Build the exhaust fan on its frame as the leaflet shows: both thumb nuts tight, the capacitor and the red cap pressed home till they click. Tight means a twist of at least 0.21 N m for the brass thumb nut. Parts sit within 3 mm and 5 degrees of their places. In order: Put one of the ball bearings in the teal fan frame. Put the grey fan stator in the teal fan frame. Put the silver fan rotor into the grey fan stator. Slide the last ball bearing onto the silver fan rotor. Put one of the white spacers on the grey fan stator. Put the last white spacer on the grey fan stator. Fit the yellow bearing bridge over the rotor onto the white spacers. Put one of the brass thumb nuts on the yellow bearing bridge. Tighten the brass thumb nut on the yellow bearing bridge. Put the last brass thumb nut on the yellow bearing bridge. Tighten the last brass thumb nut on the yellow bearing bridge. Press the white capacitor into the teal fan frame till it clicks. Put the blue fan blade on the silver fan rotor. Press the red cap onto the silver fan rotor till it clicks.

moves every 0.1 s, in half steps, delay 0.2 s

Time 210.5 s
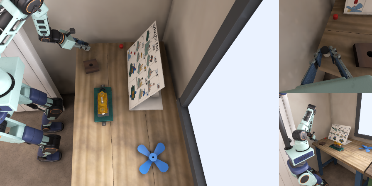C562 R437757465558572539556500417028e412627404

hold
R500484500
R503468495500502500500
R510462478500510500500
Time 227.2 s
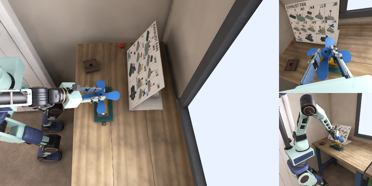C562 R471721360570560538548500412035e361623302

R500512500
R500510500
R500510500
R500510498
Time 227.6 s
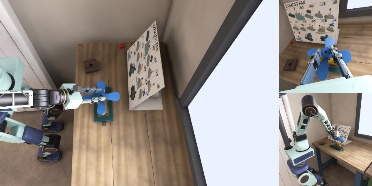C562 R471723360570560538548500412035e363624302

R500510500
R500510500
R500512500
R500512500
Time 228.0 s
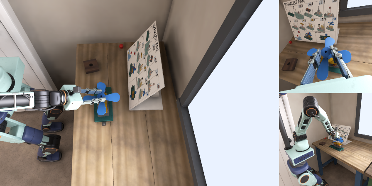C562 R471726360570560538548500412035e365625301

R500510500
R500510500
R500510500
R500510500
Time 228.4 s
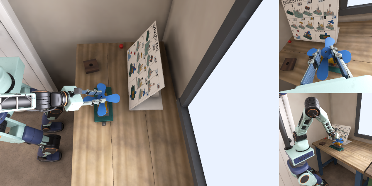C562 R471728360570560538548500412035e366626300

R500510500
R500508500
R500506500
hold
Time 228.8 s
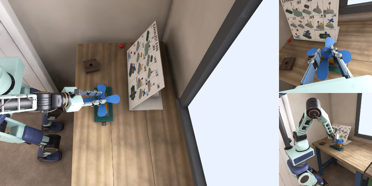C562 R471730360570560538548500412035e368628299

hold
R498502498500500500513
hold
hold
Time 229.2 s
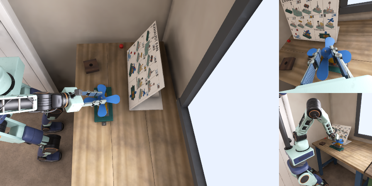C562 R471730360570560538548500412036e368628299

hold
hold
hold
R502486502
R503470505
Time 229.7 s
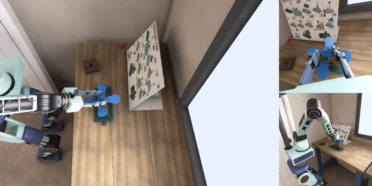C562 R470731360570560538548500412049e368628299

R506464521500498502500
R511466545499496504500
R517476572499494504500e545456558
R519490592499494504511
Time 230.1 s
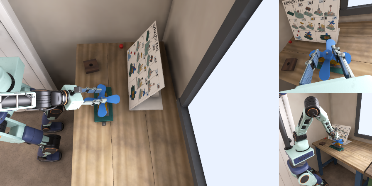C562 R471726362570560539548500413049e366625301

R519508598498494502500
R514520597
R511526600500498500500
R510528598498498500500
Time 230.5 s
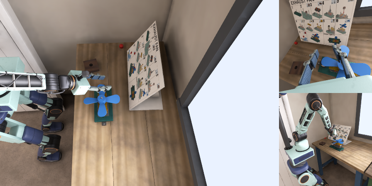C562 R476723380566563541552501415060e380616316

R510528598498498502500e575500584
R511528600e571506585
R511528600498498500500e566512582
R510528598498496500500e560518579
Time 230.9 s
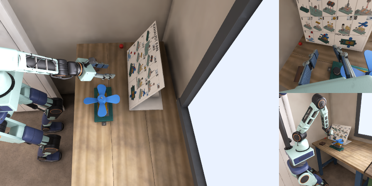C562 R478729402565563542553500415060e398615333

R511528600
R511528600500498502500
R508528598
R510526596498498500500
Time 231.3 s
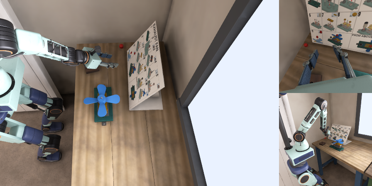C562 R482736424564564542555500416060e412619350

R510528598498498500500
R511528600498496502500
R509526590498496502500e518528574
R507524582498496502500e511526569
